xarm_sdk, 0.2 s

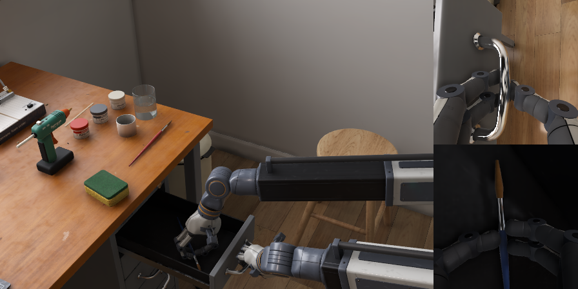R 752 112 523, 22 30 -93, 64 68 36, 4, tips 0 -13 129, 12 7 131, -12 8 131. L 595 80 545, 51 -41 -76, -83 1 -56, 0, tips 0 6 143, 12 -9 147, -12 0 143. Camera 246 863 1570, 39 -70 -60, -88 -48 -2
right.set_servo_cartesian([751.7, 112.3, 522.7, 158.6, -2.3, 137.8])
right.set_gripper_position(25)
right.move_thumb(0.0, -13.4, 129.3)
right.move_index(11.5, 7.0, 130.7)
right.move_middle(-11.5, 7.8, 131.2)
left.set_servo_cartesian([595.2, 80.1, 545.3, -143.7, -19.8, -104.3])
left.set_gripper_position(0)
left.move_thumb(0.0, 5.6, 142.6)
left.move_index(11.5, -8.7, 147.4)
left.move_middle(-11.5, 0.1, 142.9)

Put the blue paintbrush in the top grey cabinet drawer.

right.set_servo_cartesian([751.5, 112.0, 523.5, 158.3, -2.3, 137.8])
right.set_gripper_position(48)
right.move_thumb(0.0, -15.9, 129.3)
right.move_index(11.5, 9.0, 130.7)
right.move_middle(-11.5, 9.8, 131.2)
left.set_servo_cartesian([594.6, 80.7, 548.6, -143.7, -19.8, -104.5])
left.set_gripper_position(2)
left.move_thumb(0.0, -16.0, 129.2)
left.move_index(11.5, 8.1, 139.3)
left.move_middle(-11.5, 11.9, 136.5)
